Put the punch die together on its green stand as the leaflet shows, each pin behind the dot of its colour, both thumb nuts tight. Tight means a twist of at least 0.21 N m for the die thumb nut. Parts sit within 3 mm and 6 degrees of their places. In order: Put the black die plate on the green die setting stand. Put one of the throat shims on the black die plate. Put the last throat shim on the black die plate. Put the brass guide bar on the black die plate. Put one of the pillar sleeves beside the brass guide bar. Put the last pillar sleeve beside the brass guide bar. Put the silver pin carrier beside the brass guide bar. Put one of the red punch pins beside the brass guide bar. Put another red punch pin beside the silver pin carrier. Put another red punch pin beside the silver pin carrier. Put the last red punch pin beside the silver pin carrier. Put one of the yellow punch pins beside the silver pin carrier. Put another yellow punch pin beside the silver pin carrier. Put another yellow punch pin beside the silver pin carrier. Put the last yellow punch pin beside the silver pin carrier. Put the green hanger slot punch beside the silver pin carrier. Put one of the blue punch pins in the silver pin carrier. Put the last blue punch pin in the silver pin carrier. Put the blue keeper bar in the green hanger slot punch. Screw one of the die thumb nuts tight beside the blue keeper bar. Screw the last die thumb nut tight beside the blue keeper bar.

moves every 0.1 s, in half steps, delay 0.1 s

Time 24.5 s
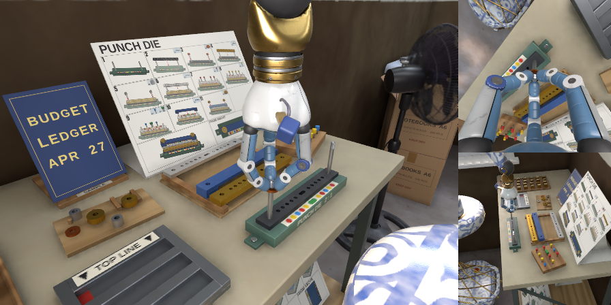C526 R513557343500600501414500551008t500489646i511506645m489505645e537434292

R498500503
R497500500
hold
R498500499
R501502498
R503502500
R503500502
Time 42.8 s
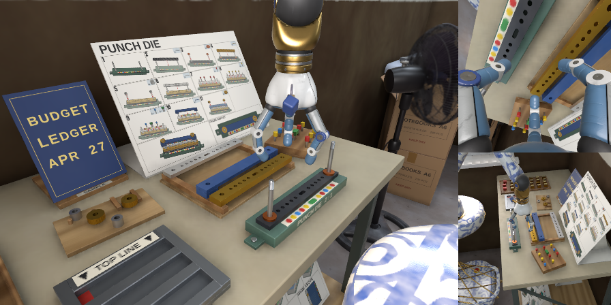C526 R523561375500600500426500568078t500453646i541524646m460523647e526445314

R458522496
R474516498
R488508499
hold
R500500500
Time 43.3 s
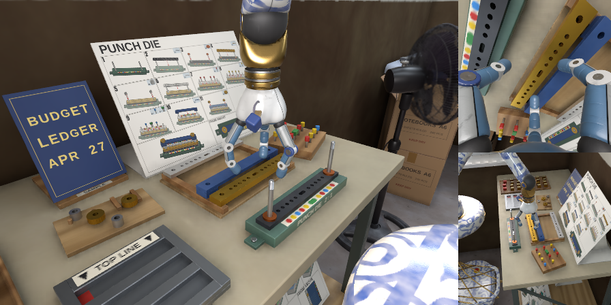C526 R512567374501600500427500569078t500453646i541524646m460523647e520450314

hold
hold
R500504500
R500506500
R500510500
R500510500
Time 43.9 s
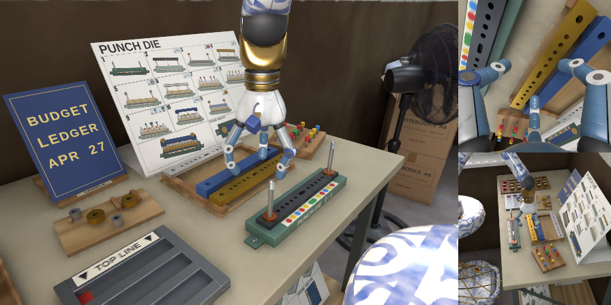C526 R512568374500600500428500569078t500453646i541524646m460523647e520450314

R500510500
R496508502
R494504505
R491500508
R491500508
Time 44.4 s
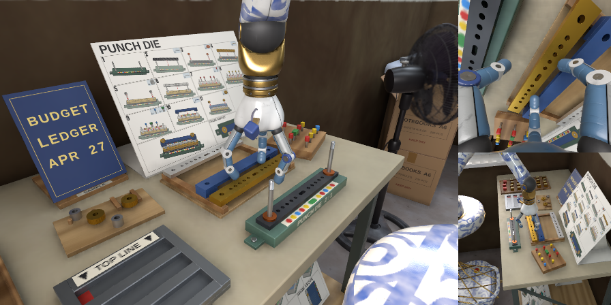C526 R511570375500600500427500569078t500453646i541523646m460523647e519452315

R491502508
R491502508
R493500510
R496500505m500501500
R501502498
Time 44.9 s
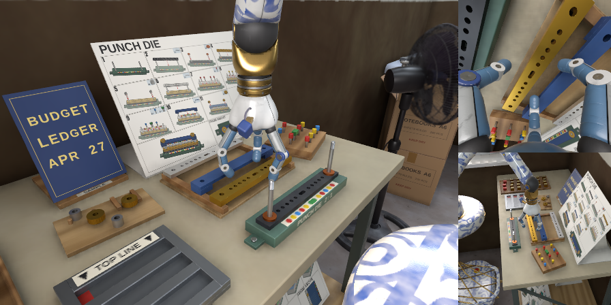C526 R509570377500600500427500569078t500453646i541523646m460523647e518453317

R505504494
R506506495
R505510496
R501512498e493506502
R501510498e492506501
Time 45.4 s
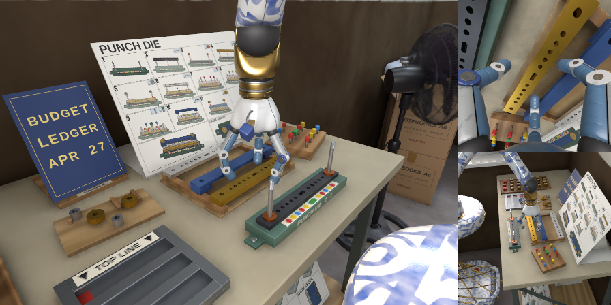C526 R510572376500600500427500569078t500453646i540523646m460524647e518453317

R501506498e496504502
Re499502502
hold
R500500500
Rt500506500i495497500m504497500
Rt500514502i489494500m511493500
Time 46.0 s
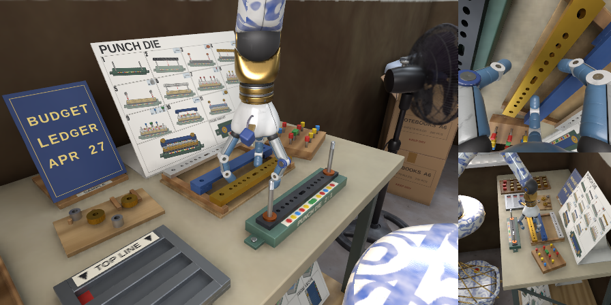C526 R510573376500600500427500569078t500453646i540523646m460524647e517454317

Ri489494500m511493500
Rt500522495i491495500m509495500
Rt500525492i491494500m509495500
Rt500524491i490492499m511493498
Rt500520493i490491499m511491498
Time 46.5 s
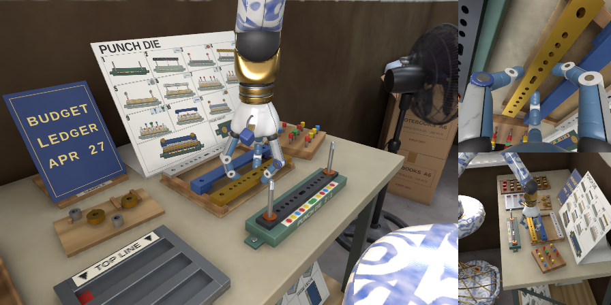C526 R510573376500600500427500569045t500478644i529518647m470518647e517454317

Rt500520492i490488498m510488497
R499500502i491486496m509485496
Ri494484495m506484495
hold
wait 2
R500492500
